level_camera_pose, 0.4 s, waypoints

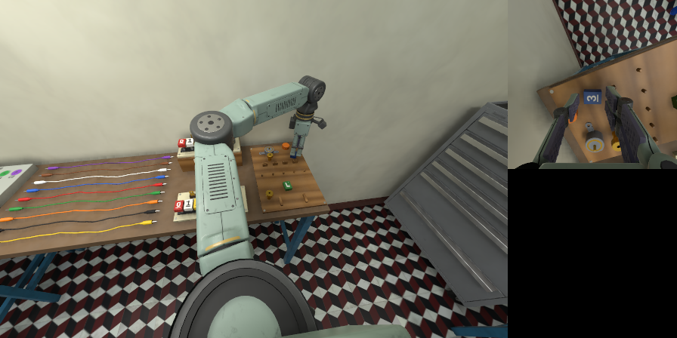R 183 469 563, 0 100 0, -23 0 -97, 43. Base. Head -7 47. Camera 516, 0 73 68, 100 0 0
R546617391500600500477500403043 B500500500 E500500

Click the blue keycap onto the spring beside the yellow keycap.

R546624391500600500477500403039 E500499
